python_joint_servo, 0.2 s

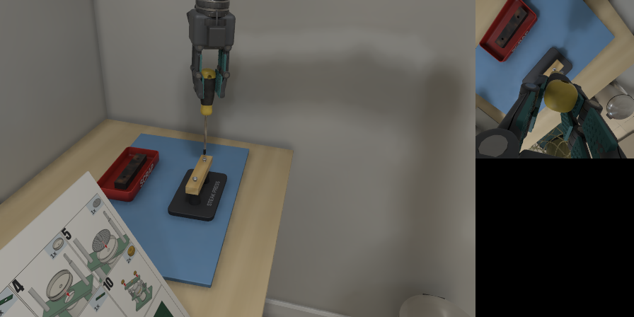R joints 156 38 20 89 -43 -78 60, 742 -433 1069, 1 1 -100, -71 -71 -1, 31. Torso joints 454. Base. Camera 346 209 1360, 38 -76 -53, -88 -48 7
arm.servo_j([2.714, 0.667, 0.343, 1.557, -0.744, -1.370, 1.049])
arm.gripper.move(0.031)
torso.move(0.454)
base.move(0.000, 0.000, 0.000)

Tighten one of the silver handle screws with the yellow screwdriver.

arm.servo_j([2.680, 0.731, 0.435, 1.549, -0.819, -1.424, 0.605])
arm.gripper.move(0.022)
